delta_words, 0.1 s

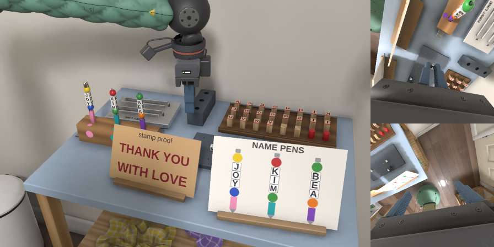R 357 225 443, 0 100 0, 85 0 -52, 110. L -3 417 728, 0 100 0, 9 0 100, 12. Camera 553, -2 54 84, 100 3 0

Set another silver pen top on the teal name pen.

R right 0 L left 19 up 14 away 6 ccw 9 close 12
